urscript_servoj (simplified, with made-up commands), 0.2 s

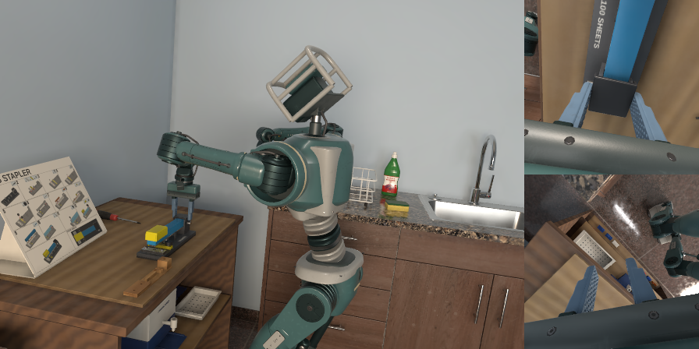R joints 126 72 -121 125 -79 86 -25, 356 -300 179, 1 1 -100, -97 26 0, 37. L joints 97 12 -110 79 -79 73 -11, 500 24 88, 0 -1 -100, 97 26 0, 49. Torso joints 388. Base. Camera -476 1333 577, 44 -88 -19, -88 -47 9
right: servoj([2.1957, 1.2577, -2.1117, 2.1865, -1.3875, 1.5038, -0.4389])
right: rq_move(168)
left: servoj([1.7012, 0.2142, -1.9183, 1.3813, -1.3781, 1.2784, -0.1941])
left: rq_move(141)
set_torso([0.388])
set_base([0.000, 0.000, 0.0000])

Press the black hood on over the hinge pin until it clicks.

right: servoj([2.1951, 1.2581, -2.1124, 2.1876, -1.3887, 1.5029, -0.4383])
left: servoj([1.7019, 0.2139, -1.9178, 1.3815, -1.3786, 1.2796, -0.1937])
left: rq_move(164)
set_base([0.000, 0.000, 0.0006])
